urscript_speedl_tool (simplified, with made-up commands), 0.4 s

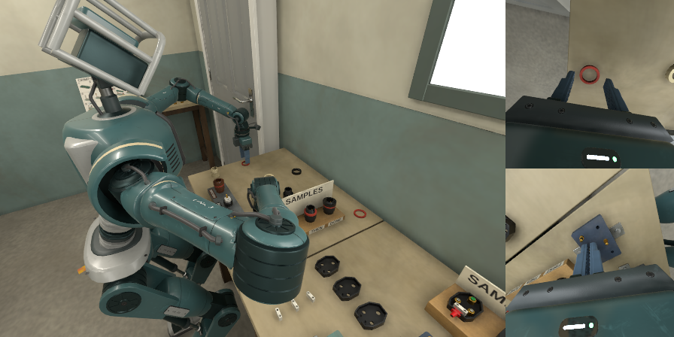R 3 568 480, 0 100 0, -100 0 -9, 4. L -80 565 1012, 0 100 0, 38 0 -92, 54. Base. Camera 598, -4 53 85, 100 8 0

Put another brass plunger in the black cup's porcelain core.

right: speedl(in_tool([-0.005, 0.002, -0.051, 0.00, 0.00, 0.00]), a=5)
right: rq_move(255)
left: speedl(in_tool([0.000, 0.000, 0.000, 0.00, 0.00, 0.00]), a=5)
left: rq_move(129)
set_base([0.000, 0.000, 0.000])
